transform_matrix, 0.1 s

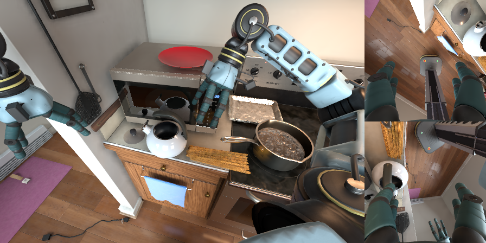R 376 -254 307, -6 49 -87, -83 46 31, 112, tips 19 -66 131, 19 66 131, -19 66 131, -19 -66 131. L 485 111 297, 0 0 -100, 0 -100 0, 112, tips 19 66 131, 19 -66 131, -19 -66 131, -19 66 131. Camera 125 -42 579, 62 -36 -70, -50 -87 0
right matrix: -0.548 -0.834 -0.056 0.376 -0.743 0.456 0.489 -0.254 -0.383 0.310 -0.870 0.307; gripper: 0.112; thumb: 0.019 -0.066 0.131; index: 0.019 0.066 0.131; middle: -0.019 0.066 0.131; ring: -0.019 -0.066 0.131
left matrix: 1.000 0.000 -0.003 0.485 0.000 -1.000 0.002 0.111 -0.003 -0.002 -1.000 0.297; gripper: 0.112; thumb: 0.019 0.066 0.131; index: 0.019 -0.066 0.131; middle: -0.019 -0.066 0.131; ring: -0.019 0.066 0.131

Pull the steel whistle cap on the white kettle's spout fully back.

right matrix: -0.266 -0.959 -0.100 0.362 -0.891 0.205 0.406 -0.204 -0.369 0.197 -0.909 0.314
left matrix: 1.000 0.000 -0.002 0.485 0.000 -1.000 0.000 0.110 -0.002 0.000 -1.000 0.297
